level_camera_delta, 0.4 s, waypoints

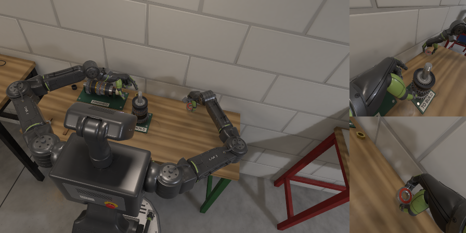R 219 1041 859, 0 100 2, -20 -2 98, 48, tips 15 15 124, 24 78 125, 6 77 125, -10 43 56, -22 42 51. L -119 922 817, 49 80 -34, -59 2 -81, 48, tips 15 -4 124, 15 -92 126, 6 -43 69, -10 -41 62, -21 -40 56. Base. Camera 1895, 9 80 59, 99 -12 0

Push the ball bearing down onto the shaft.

R420412479500499500485t504545484i497475494m500477492r500500500l500500500 L387496558509499515483t500488500i500513499m500500505r500500505l500501504
